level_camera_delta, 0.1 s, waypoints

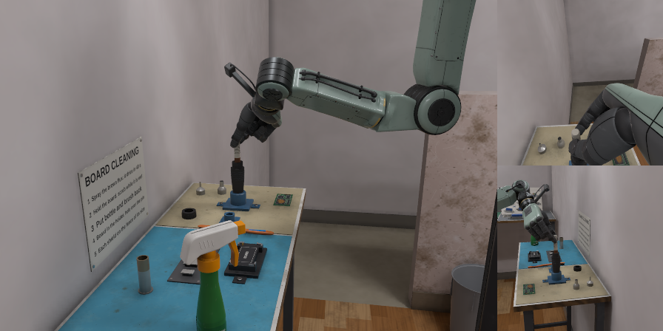R -29 277 1104, -54 79 29, 48 1 88, 1, tips 20 42 149, 21 72 150, 8 53 78, -14 51 69. Camera 457, 0 30 95, 100 2 0

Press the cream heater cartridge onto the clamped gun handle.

R500501501500500500499t504529488i505472488m500500499r500499500
